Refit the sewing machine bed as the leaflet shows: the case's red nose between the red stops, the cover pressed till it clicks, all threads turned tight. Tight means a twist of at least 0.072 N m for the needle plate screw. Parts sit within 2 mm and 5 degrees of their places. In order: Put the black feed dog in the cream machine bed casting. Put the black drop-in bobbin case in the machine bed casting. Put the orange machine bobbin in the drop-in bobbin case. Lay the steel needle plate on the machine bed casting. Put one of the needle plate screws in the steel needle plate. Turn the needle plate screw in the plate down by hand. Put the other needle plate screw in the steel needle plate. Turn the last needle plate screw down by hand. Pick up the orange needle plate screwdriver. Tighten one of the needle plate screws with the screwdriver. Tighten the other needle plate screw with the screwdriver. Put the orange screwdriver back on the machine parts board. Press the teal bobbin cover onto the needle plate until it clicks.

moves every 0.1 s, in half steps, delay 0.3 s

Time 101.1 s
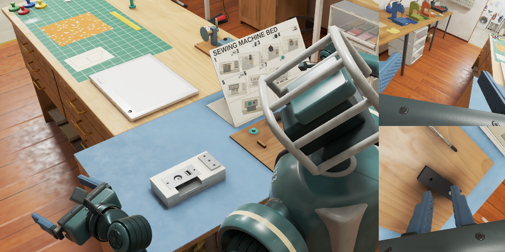C537 R607755614502598521506479598026e647693539 L423674421424516563563494578110e472725342

R504526502494496499500
R503512500
hold
hold
hold
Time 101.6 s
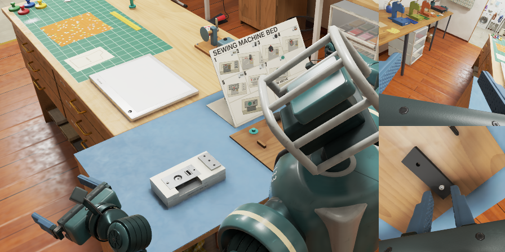C537 R614763618500600500495500600026e636703546 L423674421424516563563494578110e472725342

R500502500500500500492
R500506500
R500510500
R500510500
R502510499
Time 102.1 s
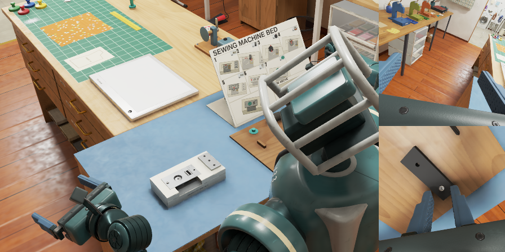C537 R614764618500600500494500600021e636703546 L423674421424516563563494578110e472725342

R502512499
R501512502
R500512500
R500510500
R500510500
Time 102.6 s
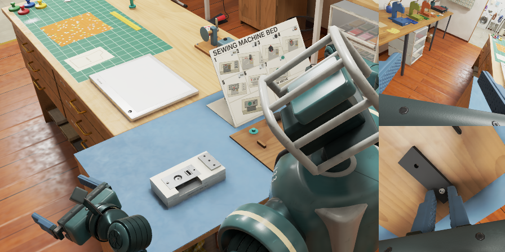C537 R614767618500600500494500600018e636703546 L423674421424516563563494578110e472725342

R500512500
R500512500
R500510500
R500500500
hold
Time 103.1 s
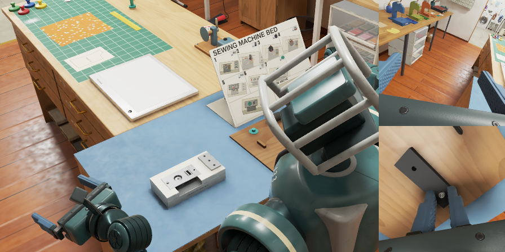C537 R614769618500600500494500600018e635704547 L423674421424516563563494578110e472725342

hold
hold
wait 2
R500500500502502499482
hold
R500500500500500500500
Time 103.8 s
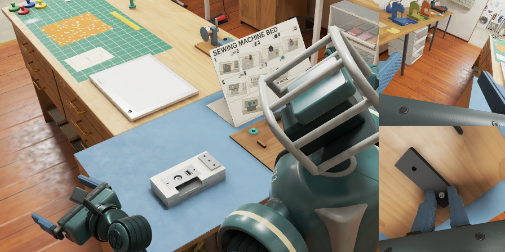C537 R614769618500600500494500600018e635704547 L423674421424516563563494578110e472725342

hold
hold
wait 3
R500490500
R500478500502500499500
R500460500513494497500
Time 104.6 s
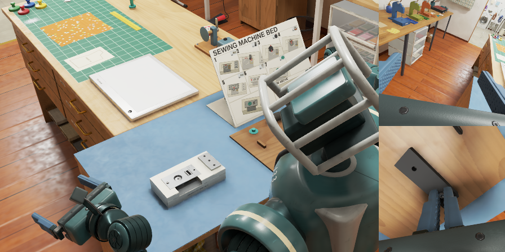C537 R614769618500600500495500600008e635704547 L423674421424516563563494578110e472725342

R495450497527486496500
R476448483538480493500
R454454468542474492500
R434466456542468492500
R422476447542462492500
